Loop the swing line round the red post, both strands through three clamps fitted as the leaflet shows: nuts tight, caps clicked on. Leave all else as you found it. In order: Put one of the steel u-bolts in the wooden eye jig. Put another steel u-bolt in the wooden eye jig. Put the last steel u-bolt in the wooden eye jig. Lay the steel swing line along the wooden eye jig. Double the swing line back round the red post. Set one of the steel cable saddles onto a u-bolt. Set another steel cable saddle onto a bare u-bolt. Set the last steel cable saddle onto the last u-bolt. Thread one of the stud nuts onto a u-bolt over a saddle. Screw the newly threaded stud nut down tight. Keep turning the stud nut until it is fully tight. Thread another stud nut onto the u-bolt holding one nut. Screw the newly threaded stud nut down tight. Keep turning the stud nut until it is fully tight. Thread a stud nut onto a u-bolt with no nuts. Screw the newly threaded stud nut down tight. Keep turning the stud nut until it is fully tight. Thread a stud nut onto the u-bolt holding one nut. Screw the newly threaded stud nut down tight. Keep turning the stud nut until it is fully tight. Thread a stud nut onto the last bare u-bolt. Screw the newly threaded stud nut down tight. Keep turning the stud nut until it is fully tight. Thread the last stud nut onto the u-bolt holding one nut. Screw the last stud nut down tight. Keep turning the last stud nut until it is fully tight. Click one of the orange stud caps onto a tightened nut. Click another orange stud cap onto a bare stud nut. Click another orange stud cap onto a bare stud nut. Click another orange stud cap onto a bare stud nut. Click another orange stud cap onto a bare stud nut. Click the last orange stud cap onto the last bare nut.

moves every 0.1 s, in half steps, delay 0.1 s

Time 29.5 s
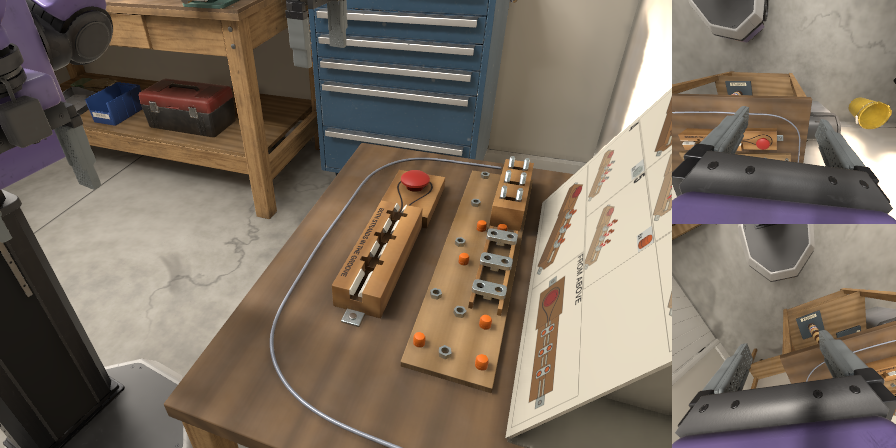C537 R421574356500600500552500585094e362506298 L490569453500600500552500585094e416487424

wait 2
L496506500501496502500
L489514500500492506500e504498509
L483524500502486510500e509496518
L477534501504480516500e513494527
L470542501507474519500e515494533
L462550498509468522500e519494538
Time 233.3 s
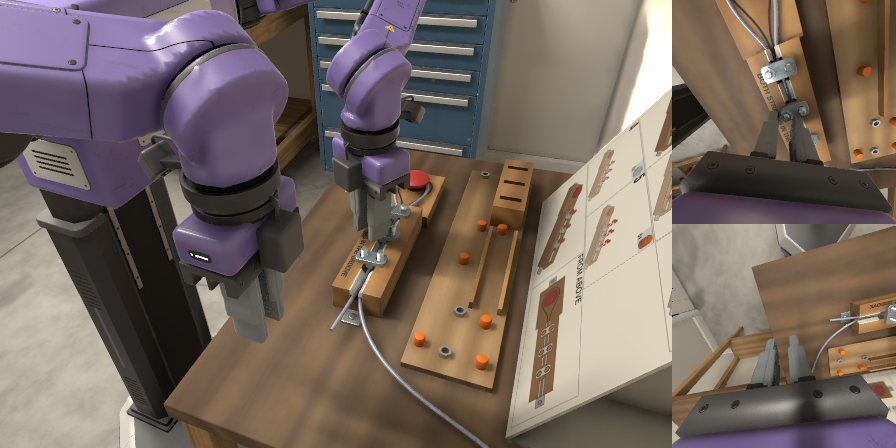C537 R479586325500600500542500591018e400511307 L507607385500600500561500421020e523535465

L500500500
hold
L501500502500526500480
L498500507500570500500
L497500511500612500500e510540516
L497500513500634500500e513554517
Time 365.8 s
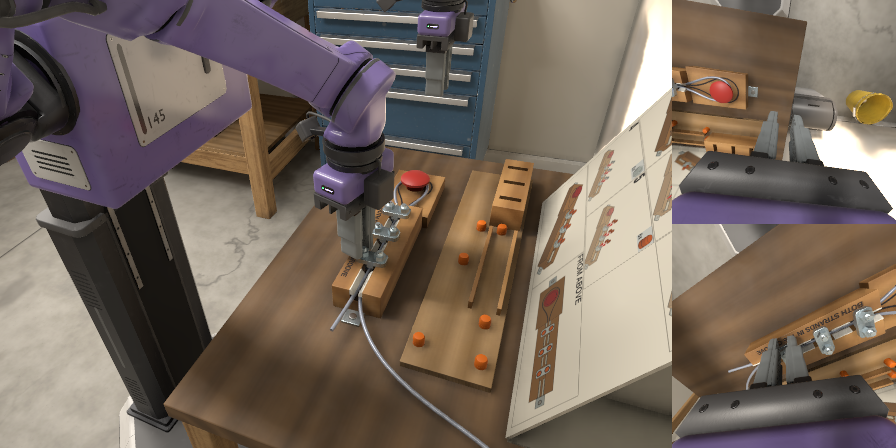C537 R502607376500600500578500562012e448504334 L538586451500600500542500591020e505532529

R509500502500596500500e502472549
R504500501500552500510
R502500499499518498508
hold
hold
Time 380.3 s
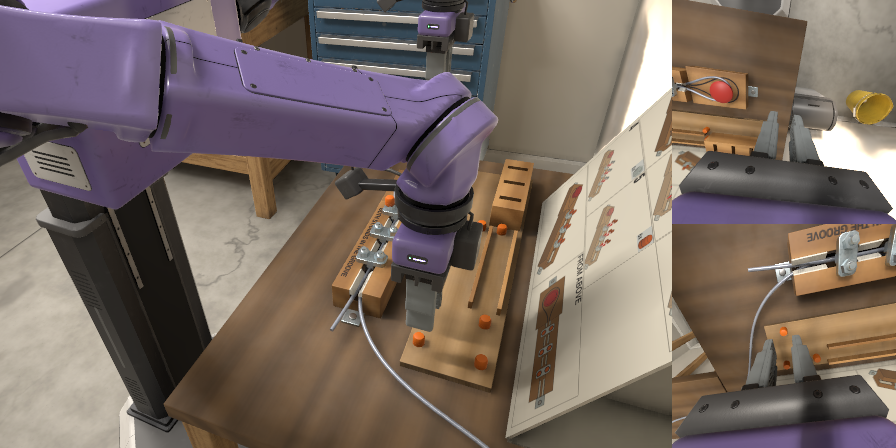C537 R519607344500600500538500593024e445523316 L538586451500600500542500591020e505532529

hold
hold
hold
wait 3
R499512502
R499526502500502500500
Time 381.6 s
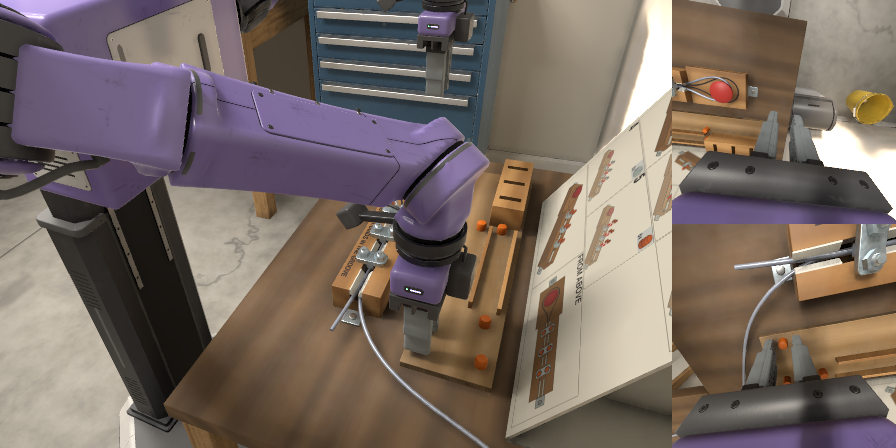C537 R519615344500600500539500592024e447526316 L538586451500600500542500591020e505532529

hold
R500500500500500500476
hold
hold
hold
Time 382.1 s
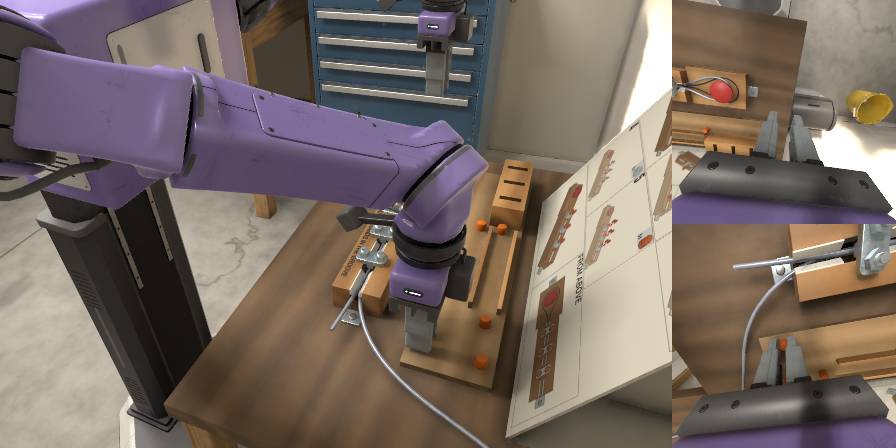C537 R519615344500600500539500592012e447526316 L538586451500600500542500591020e505532529

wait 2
R501480504
R502462514
R505454550e506478517
R509460589e523478533
R511468619e540478551
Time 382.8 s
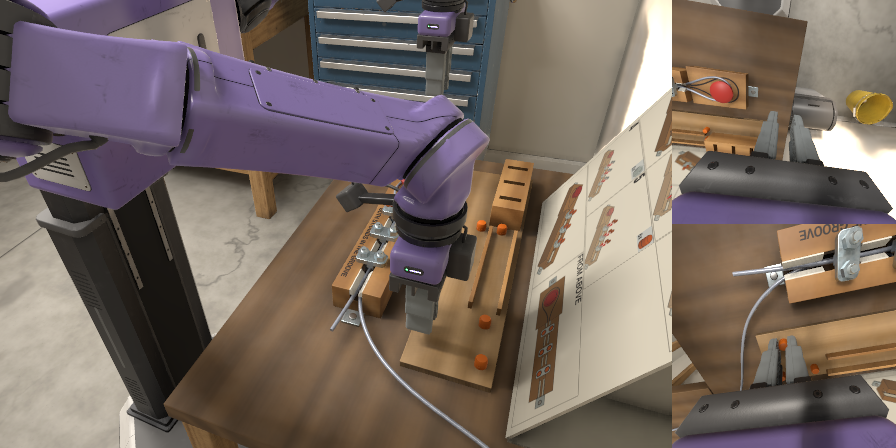C537 R519610348500600500539500592012e447523317 L538586451500600500542500591020e505532529

R515472635e548476564
R514476639e549478570
R514476639502498499500e549482576
R513478635e545486577
R513478627e541490578
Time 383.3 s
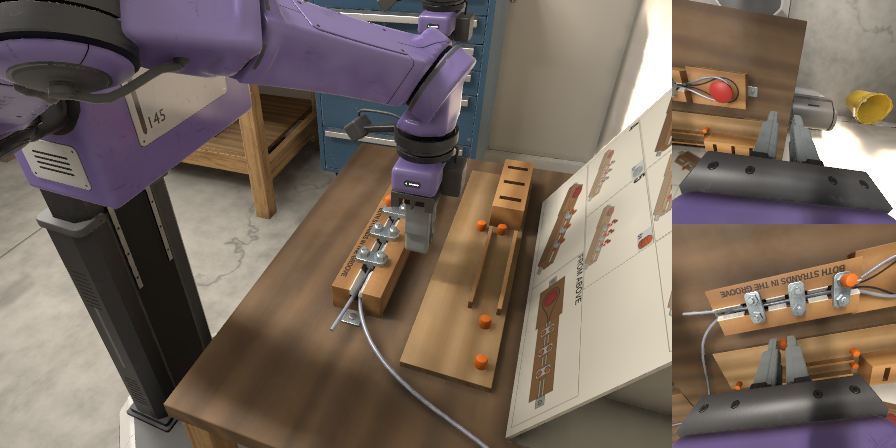C537 R522604376500600500538500592012e457519330 L538586451500600500542500591020e505532529

R511482607e532494566
R508486578
R504492547
hold
hold
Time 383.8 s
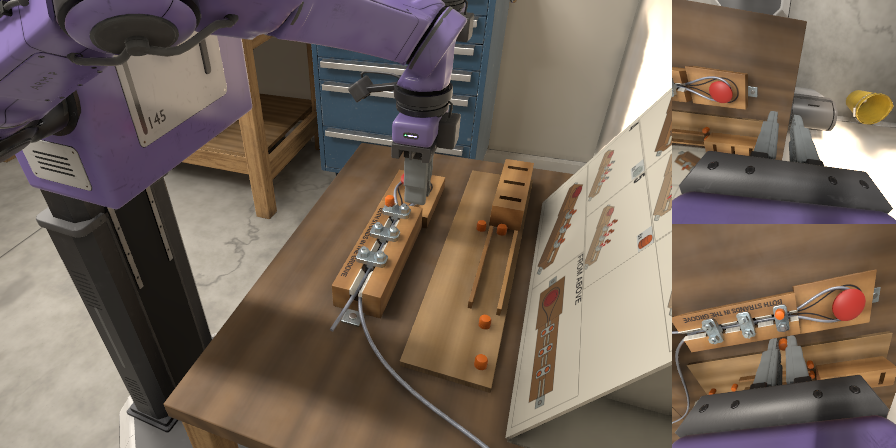C537 R523601395500600500538500593012e463517344 L538586451500600500542500591020e505532529

hold
hold
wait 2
R486506504
R475514509
R475522509
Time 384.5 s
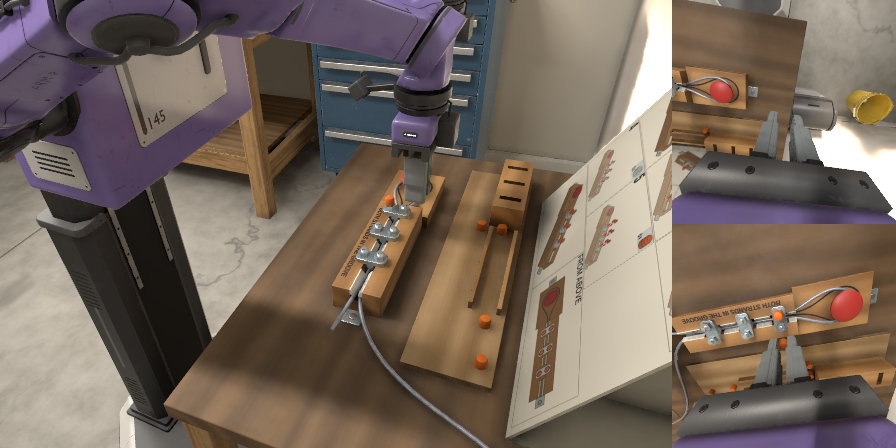C537 R522601396500600500538500592012e463516344 L538586451500600500542500591020e505532529

R485524506
R494518502
hold
hold
hold
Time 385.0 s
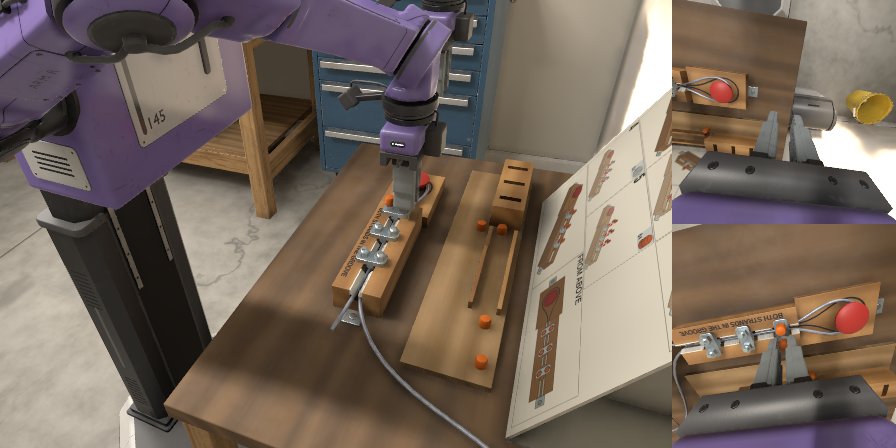C537 R520604396500600500538500592012e463517344 L538586451500600500542500591020e505532529

R500510500
R500514500
R500520500
R500524500
R500524500
hold
R500512500e505510495
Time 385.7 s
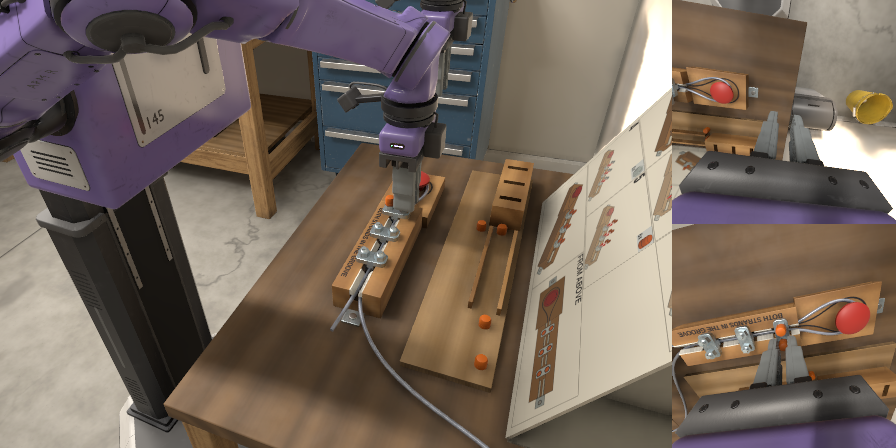C537 R520605396501600500538500592012e463517344 L537586451500600500542500591020e505532529

R500504500
R500502500
hold
hold
R500502500500500500510
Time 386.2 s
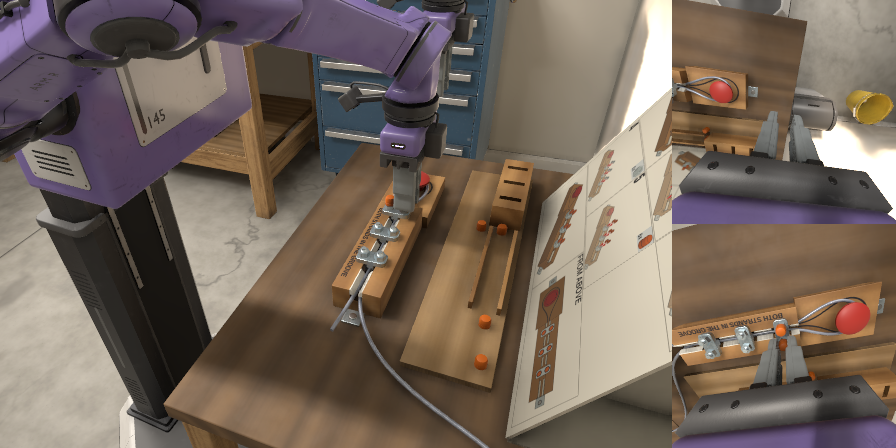C537 R520605396500600500538500592012e463517344 L538586451500600500542500591020e505532529

R500502500500500500506
hold
hold
R498496499
R498478499
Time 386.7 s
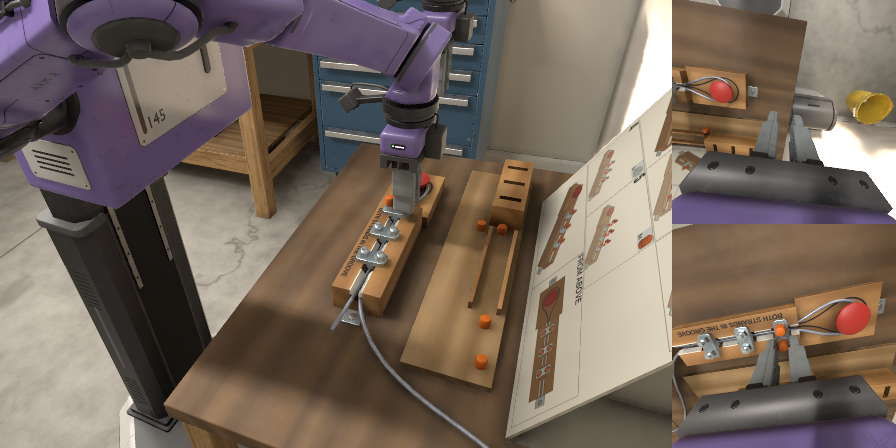C537 R520605397500600500538500593018e463517344 L538586451500600500542500591020e505532529

R499454496500500500506
R505426486
R508412469e473472482
R516422434e470484462
R523446399e470498448
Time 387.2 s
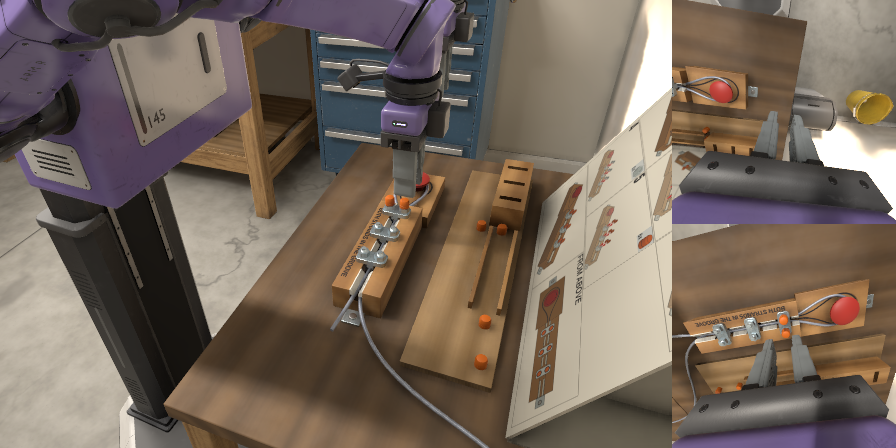C537 R521593393500600500538500592024e459512341 L538586451500600500542500591020e505532529

R528472371e472510441
R531490358e474520441
R530498356e477526444
R530500356e481528449
R531500358e487530458
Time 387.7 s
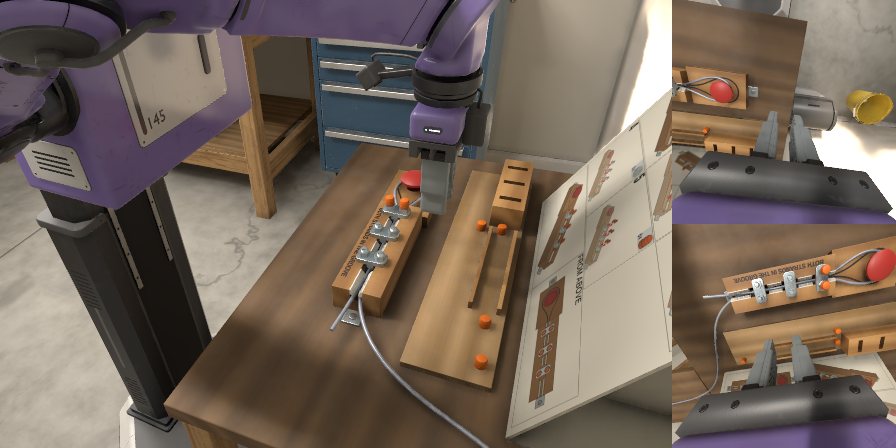C537 R527588366500600501538499593024e453516328 L538586451500600500542500591020e505532529

R531506358e493532465
R530524370e498540469
R524548388
R517578423
R509596456
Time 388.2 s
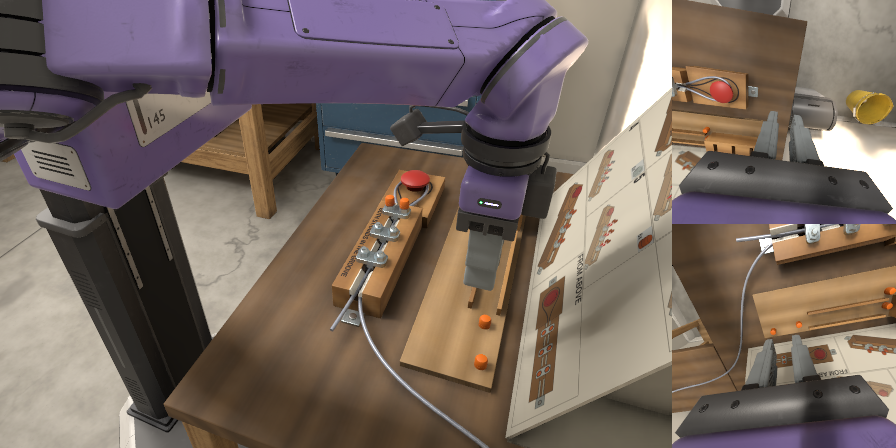C537 R533591341500600501538499593024e452522323 L538586451500600500542500591020e505532529

R504594482
R503576495e511536495
R500546500e507524496
R501522502
hold
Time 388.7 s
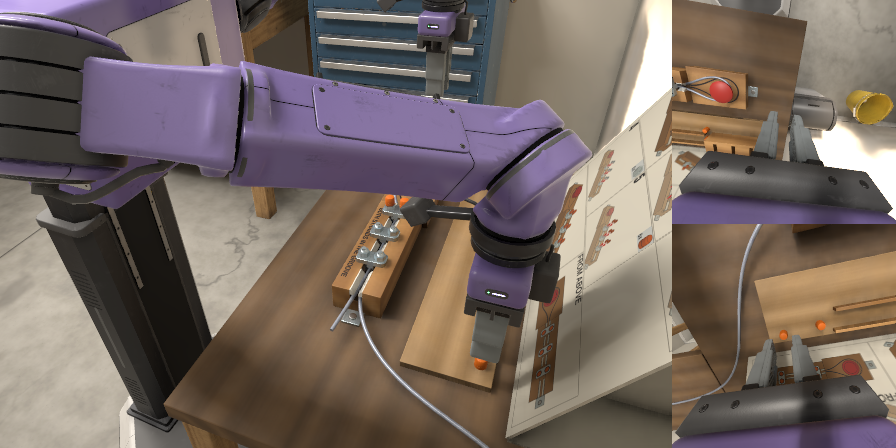C537 R535608335500600500538500593024e455531321 L538586451500600500542500591020e505532529

hold
hold
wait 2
R500514500
R500528500
R500538500
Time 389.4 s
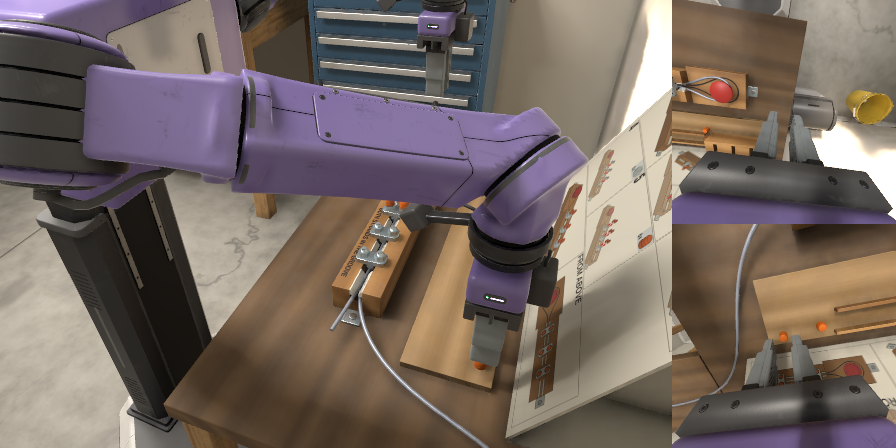C537 R535609335500600500538500593024e455531321 L538586451500600500542500591020e505532529

R500534500
R500522500
hold
hold
hold
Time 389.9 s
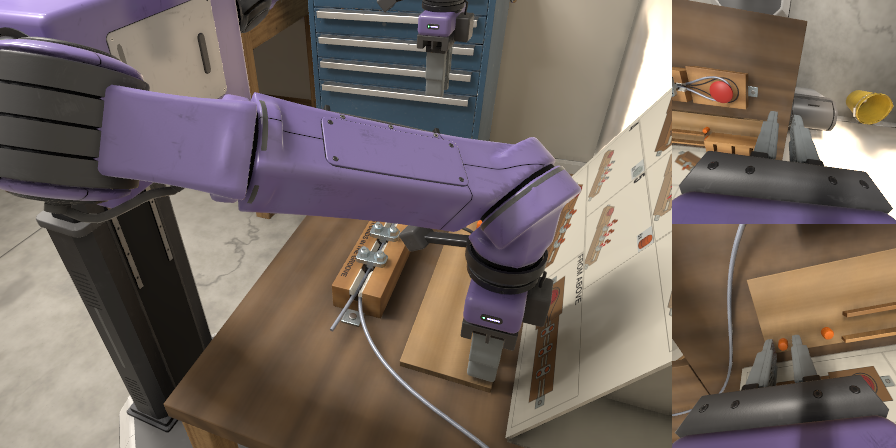C537 R535615335500600500538500593024e456534321 L538586451500600500542500591020e505532529

R500500500500500500476
hold
hold
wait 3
R497478503
R493458512
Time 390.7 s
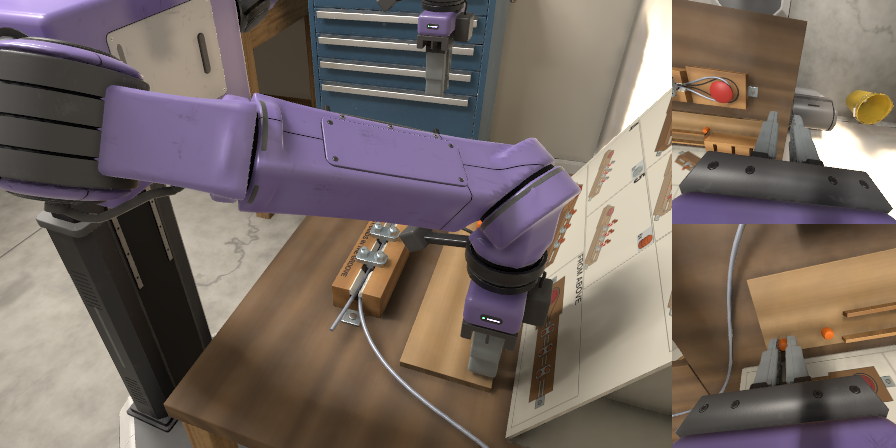C537 R535615335500600500538500593012e456534321 L538586451500600500542500591020e505532529

R481446544e485464500
R465452581e484458502
R453464614e488454509
R447472628e492450519
R442478635e498454525
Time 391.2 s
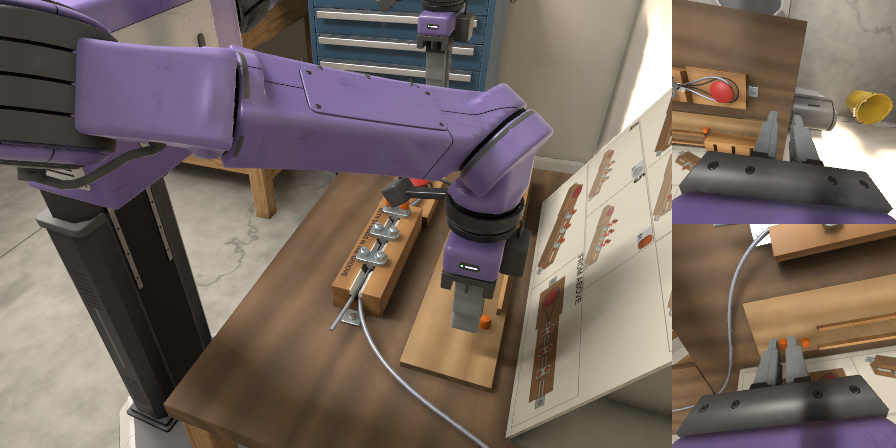C537 R529606349501600500538500592012e453524322 L538586451500600500542500591020e505532529

R440482636e504458532
R442482633e508460537
R446482626e511464543
R455484605
R465490579
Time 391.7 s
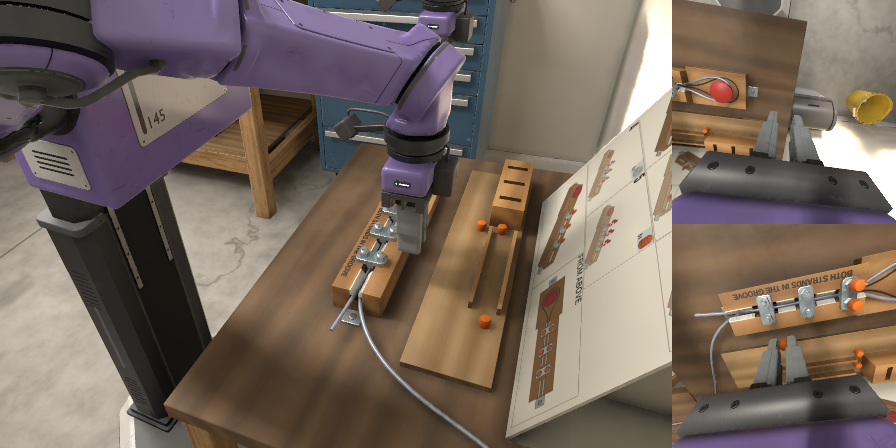C537 R518602374500600500538500592012e454517328 L538586451500600500542500591020e505532529

R479494547
hold
hold
hold
hold
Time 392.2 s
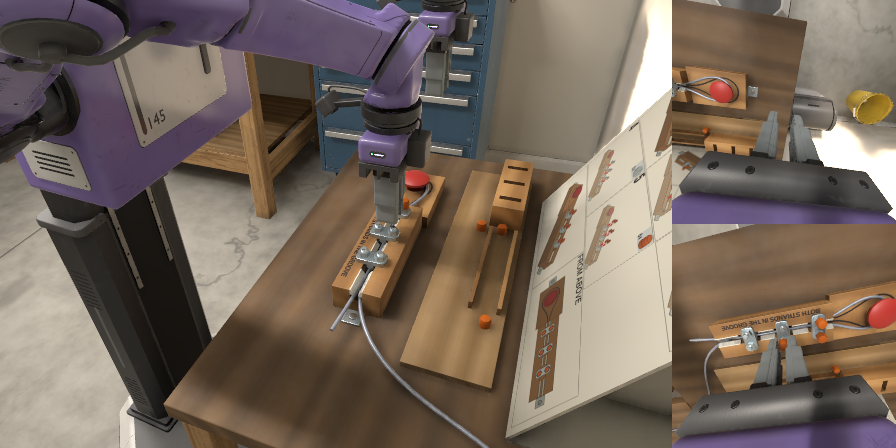C537 R513601384500600500538500592012e455514333 L538586451500600500542500591020e505532529

R500500500
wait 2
R487506505
R478512510
R478520510
R487522507
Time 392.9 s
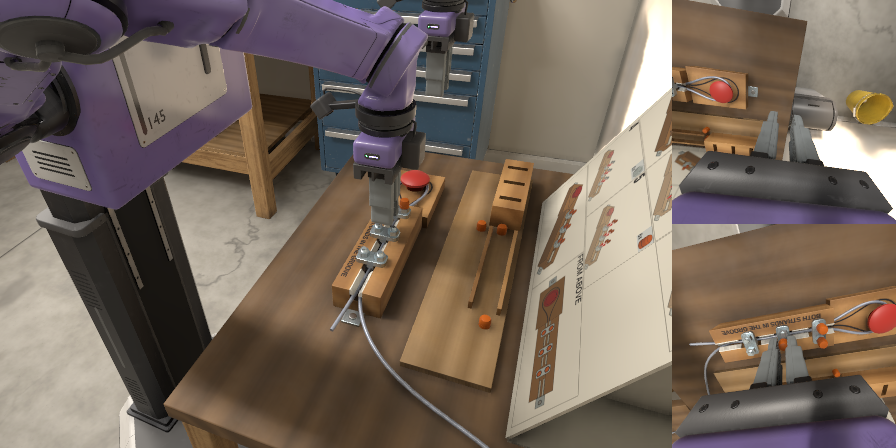C537 R511602385500600500538500593012e455513333 L538586451500600500542500591020e505532529

R495518503
hold
hold
hold
R499508498
R499512498e505512497
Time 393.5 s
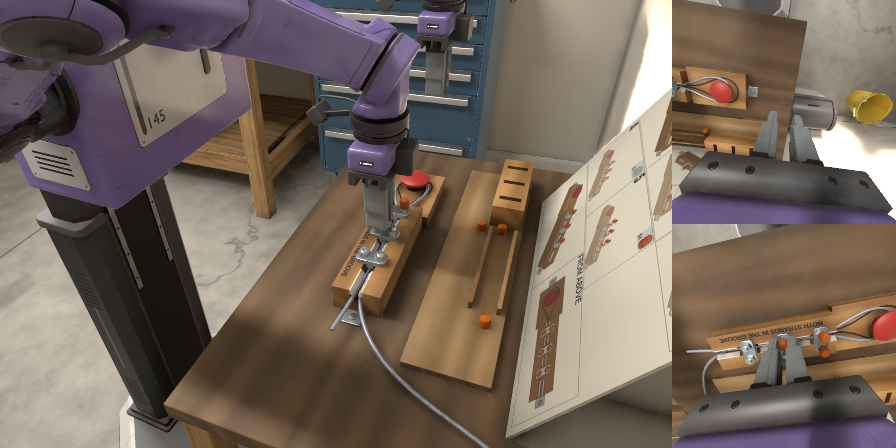C537 R510605386500600500538500593012e455514333 L538586451500600500542500591020e505532529

R499518498
R499522498
hold
hold
R500512500
R500504500
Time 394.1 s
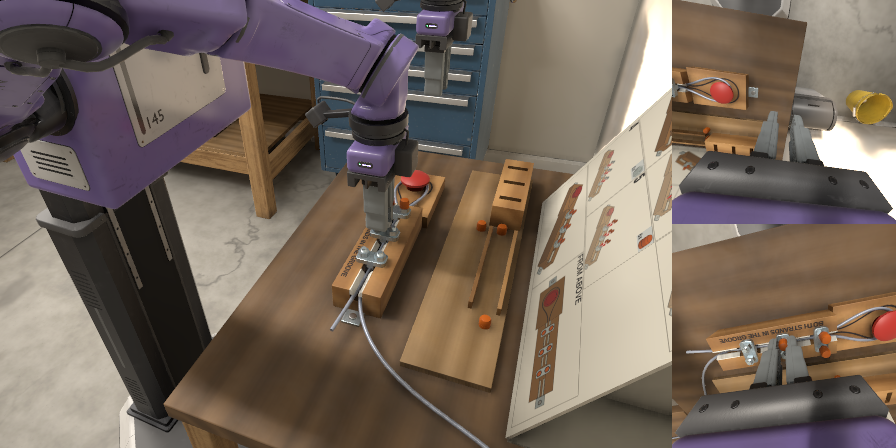C537 R510605386501600500538500592012e455515333 L537586451500600500542500591020e505532529

R500502500
hold
hold
hold
R500502500500500500510
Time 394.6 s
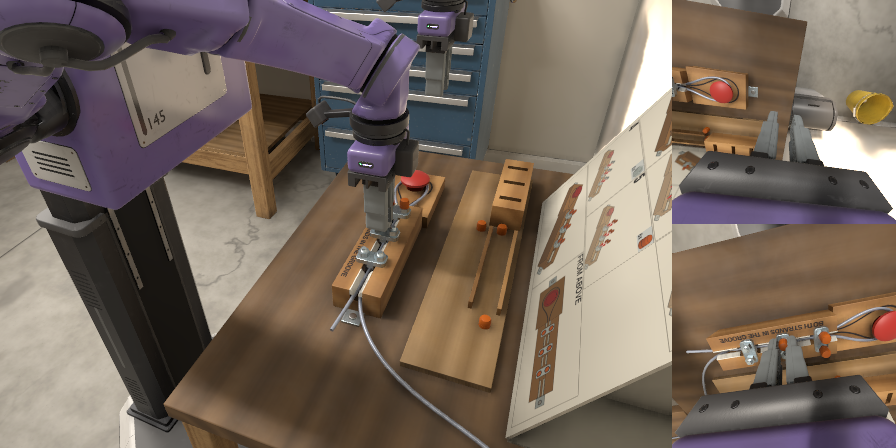C537 R510605386500600500538500592012e455514333 L538586451500600500542500591020e505532529

R500502500500498500506
hold
hold
R500486500
R499466498
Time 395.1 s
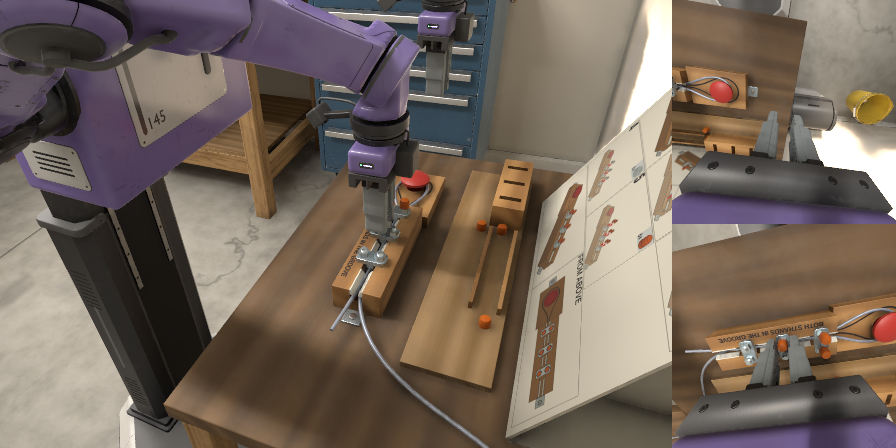C537 R510605386500600500537500593018e455514333 L538586451500600500542500591020e505532529

R510442489500496500506e483484492
R523424471500486500500e479488485
R544430445500472500500e485506475
R565454415500458500500e496528468
R580480394501446502500e510550468
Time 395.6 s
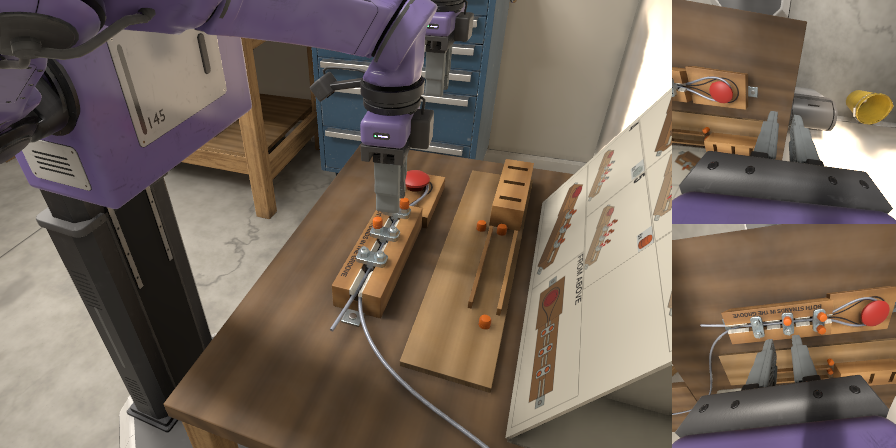C537 R516592379501600500524500597024e452514329 L538586451500600500542500591020e505532529

R589496384500442500500e518558473
R589506384500440500500e524564481
R586518387498442499500e529566490
R574542404498450499500
R554572430498464499500
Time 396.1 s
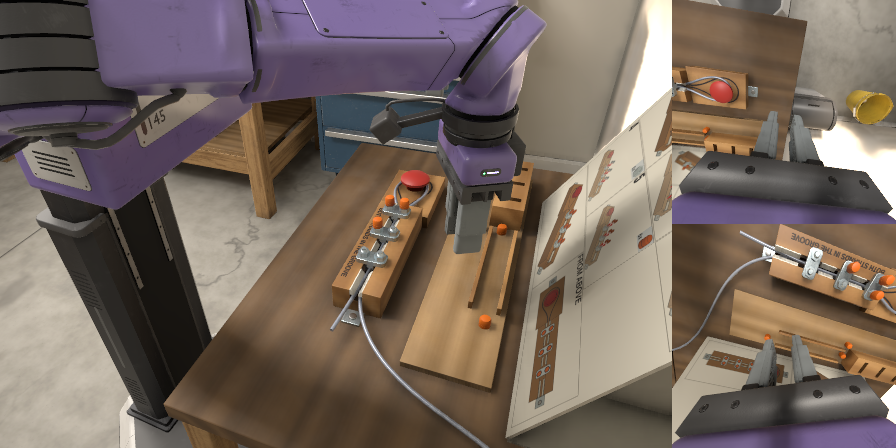C537 R534594355500600500483500599024e457527325 L538586451500600500542500591020e505532529

R533586458499478498500
R516584481
R505562495
R500536500
hold
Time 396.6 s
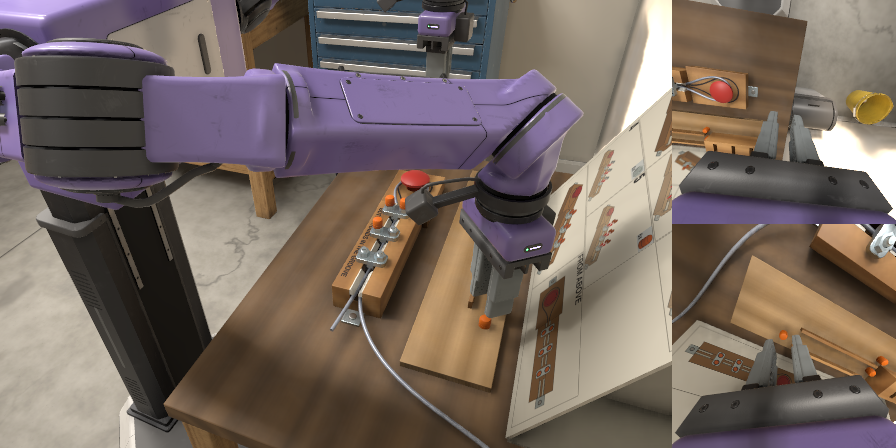C537 R539608350500600500473500596024e460535326 L538586451500600500542500591020e505532529

hold
hold
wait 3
R500512500500502500500e504512499
R502526499500504500500e506518500
R502536499e506522500
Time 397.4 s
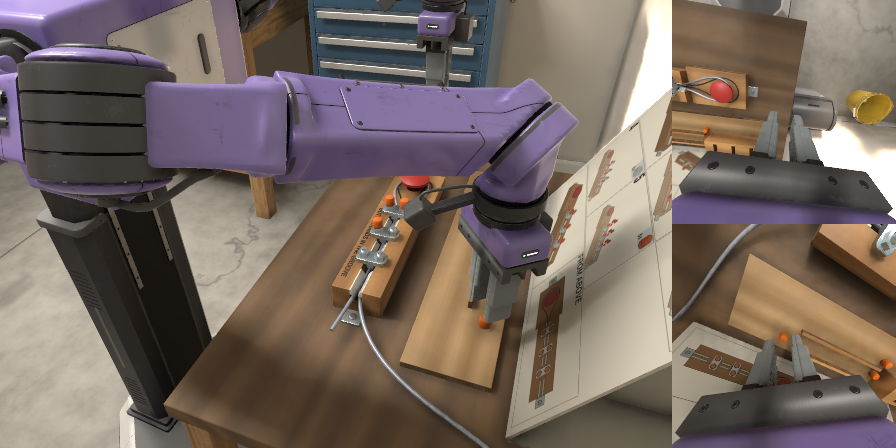C537 R539610350500600500474500597024e460536325 L538586451500600500542500591020e505532529

R502536499e509522502
R500524500500502500500
hold
hold
hold
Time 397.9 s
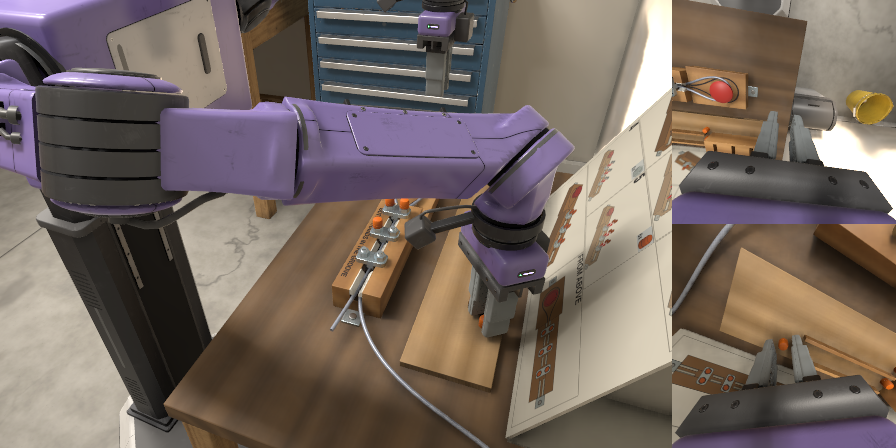C537 R539615350500600500476500597024e461540326 L538586451500600500542500591020e505532529

R500500500500500500476
hold
hold
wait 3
R498478501
R495456505500504500500
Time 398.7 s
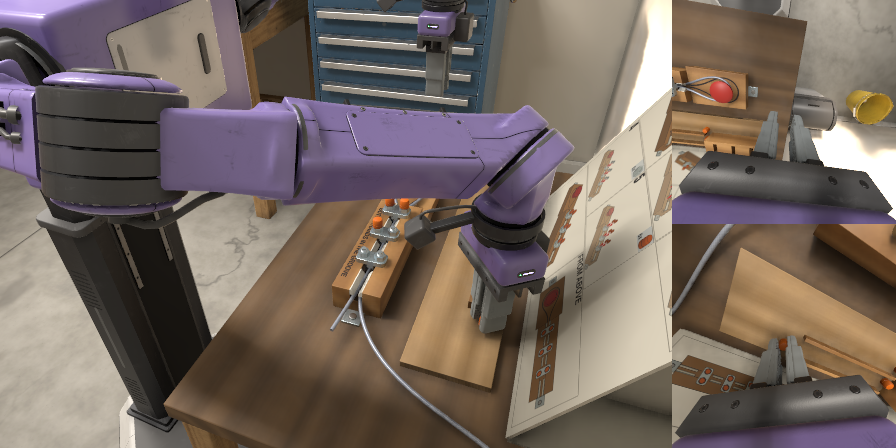C537 R539615350500600500476500597012e461540326 L538586451500600500542500591020e505532529

R479440532500518500500
R460442562500534500500
R442454594501550502500e484436508
R430466611501560502500e488436516
R426476619501564502500e492438525
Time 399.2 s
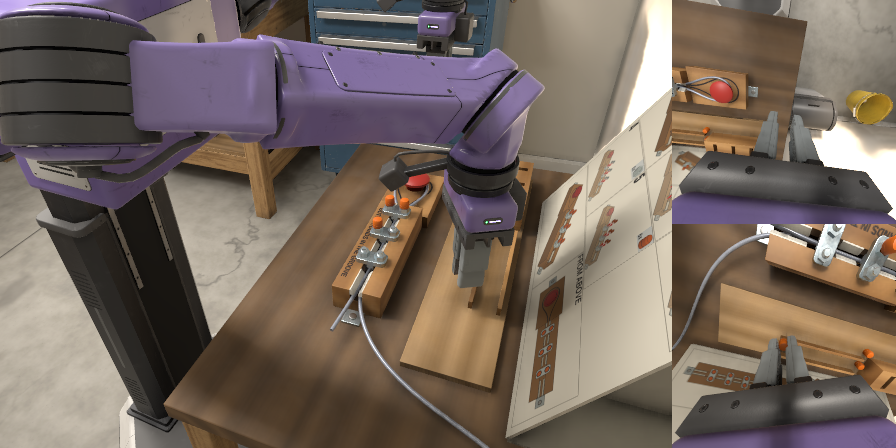C537 R532604360501600500496500600012e458530326 L538586451500600500542500591020e505532529

R429482616501564502500e494438533
R438486597501554502500e496450534
R453490574501542502500
R472494543
R487498520
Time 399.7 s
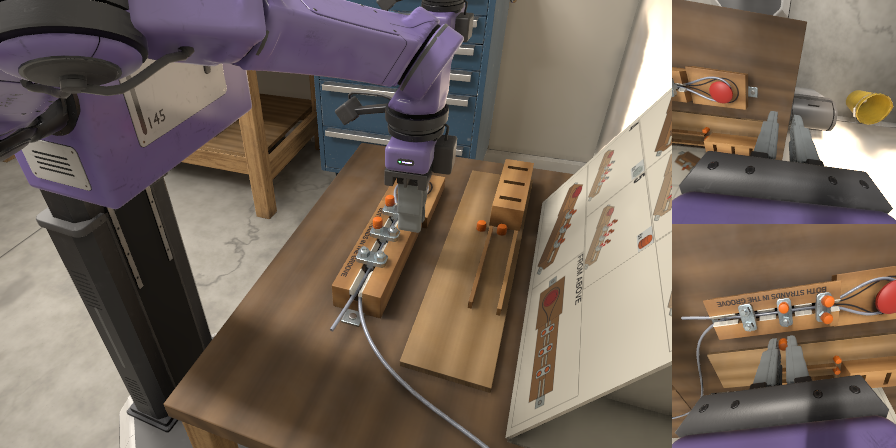C537 R519601382500600499536501593012e457517333 L538586451500600500542500591020e505532529

R497500505502504499500
hold
hold
hold
hold
R486506504
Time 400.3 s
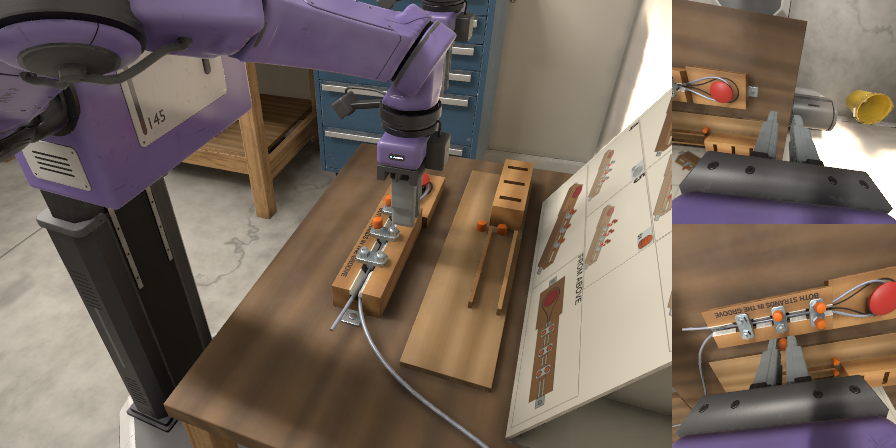C537 R518601383500600500538500592012e457517333 L538586451500600500542500591020e505532529

R477512508
R477520508
R486522504
R496518501
hold
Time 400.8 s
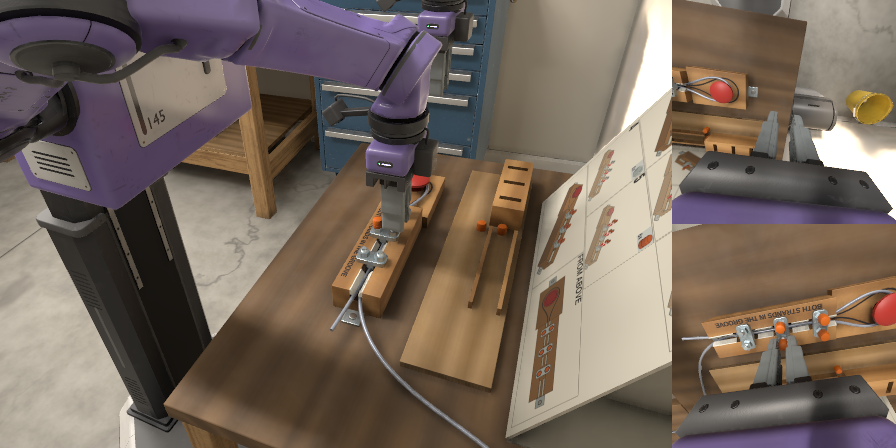C537 R515604384500600500538500593012e457517332 L538586451500600500542500591020e505532529

R500504500
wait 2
R500508500
R500514500
R500518500
R500522500
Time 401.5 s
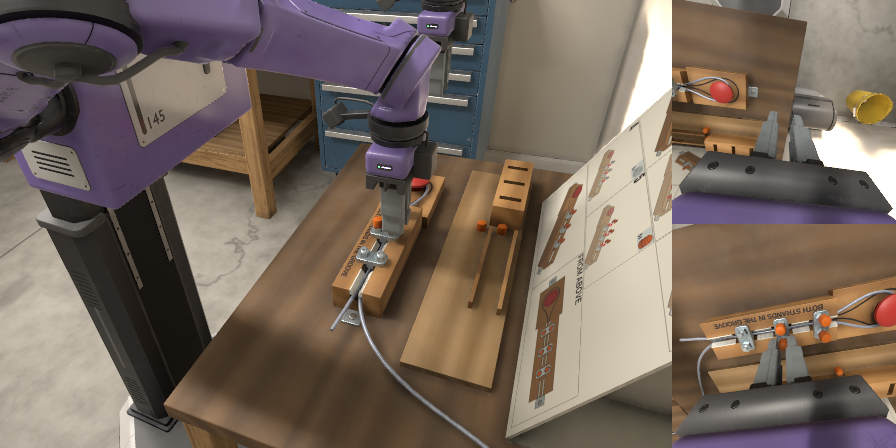C537 R515604384500600500538500593012e457517333 L538586451500600500542500591020e505532529

R500524500
R499522498
R499512498e503508497
R500504500e501506496
R500502500
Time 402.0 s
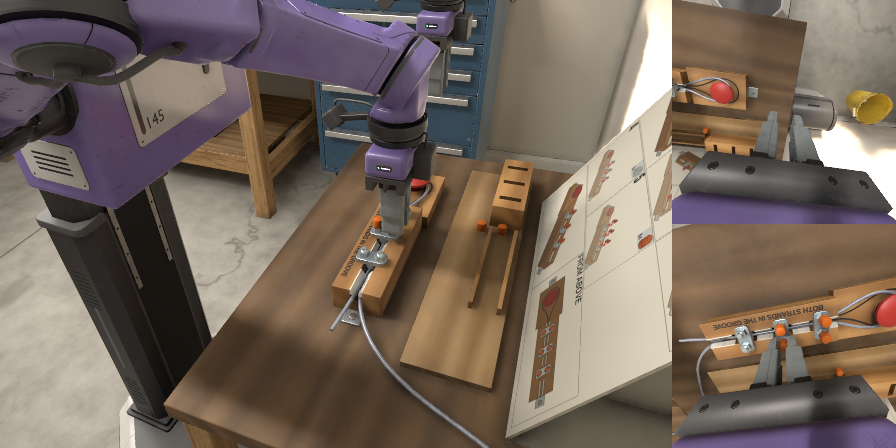C537 R515605384500600500538500593012e457517332 L538586451500600500542500591020e505532529

hold
hold
R500502500500502500510 L503506479500500500504
R500498500500502500506 L509516454500498500500
R499476498 L514528418
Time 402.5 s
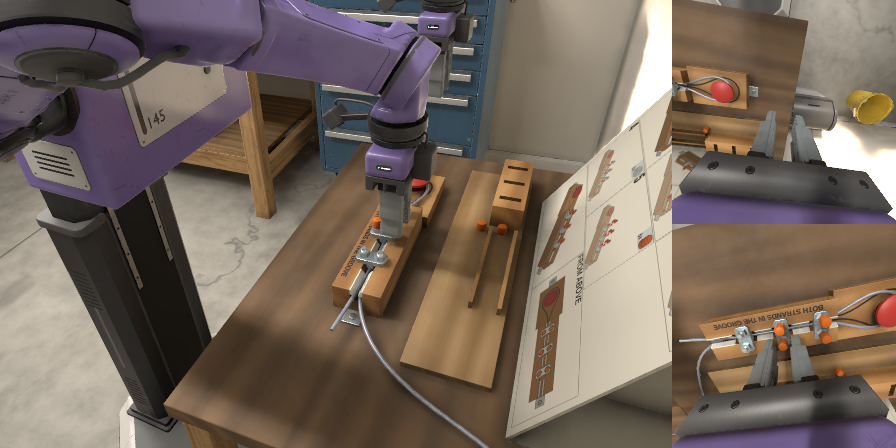C537 R515605384500600500538500592022e457517332 L538586450500600500542500591024e505532528

R498446492 L517536392500496500500e555472403
R485420473 L520542373e560478383
R468412448 L520544364e557488371
R446430413e417472435 L521546360498496499500e549496365
R428458384e400488417 L519546359e540506361
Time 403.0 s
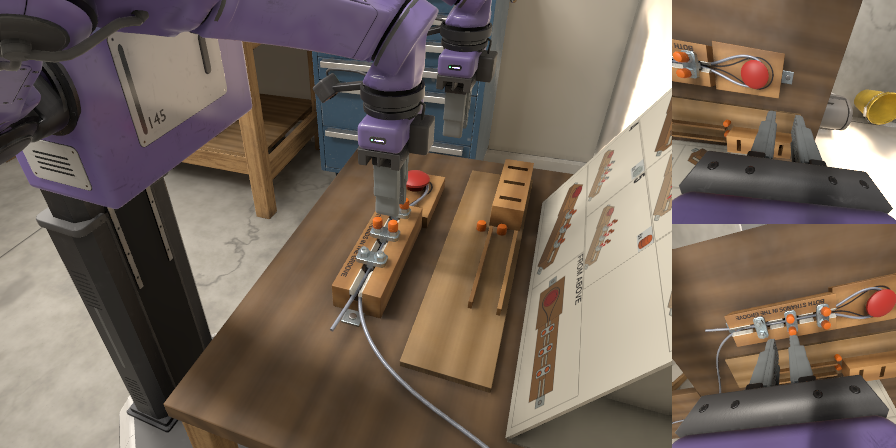C537 R512592379501600500539500592018e451512329 L543594427499600501540500591024e517526508

R418480367501502502500e385506408 L519546361498496499500e531516364
R414488359e375518411 L519542367e521524368
R412490360499504502500e370528420 L517536390498498499500e513526391
R412492362e366538430 L512526418498498499500
R413492364e366550440 L506516453
